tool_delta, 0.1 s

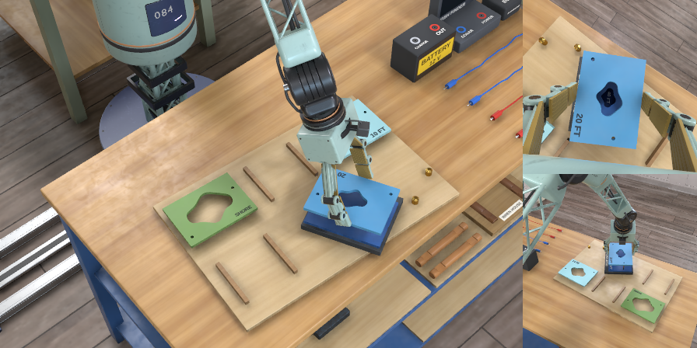R 133 1400 1042, 28 95 -13, -41 0 -91, 130. Camera 1500, -4 78 62, 100 5 0

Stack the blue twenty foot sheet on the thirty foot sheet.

R498500506500500500491
